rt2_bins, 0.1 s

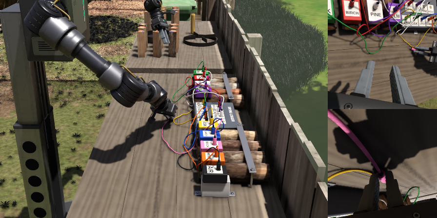R 503 69 873, 28 61 -74, -91 42 0, 12. L 475 400 1145, 34 -41 -85, -32 -90 31, 27. Base. Camera 535 -1652 1701, -3 91 -42, 100 3 0

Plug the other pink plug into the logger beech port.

0 128 127 138 127 127 129 255 128 128 128 128 128 128 193 128 128 128
